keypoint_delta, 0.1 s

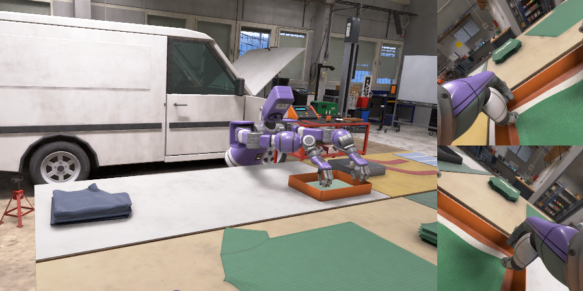R 561 540 1685, 5 99 -11, 45 -12 -88, 29, tips 15 25 124, 21 69 125, 4 69 125, -12 70 121. L 771 539 1792, 6 99 -11, -45 12 88, 30, tips 15 -25 124, 21 -69 125, 4 -69 125, -13 -70 122. Base. Camera 615, 1 22 98, 100 -5 0

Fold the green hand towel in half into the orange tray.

R498476504498501504502499496t500500500i500500500m500500501r499500501 L498476504t500500500i500500500m500500500r500500500 B500500500
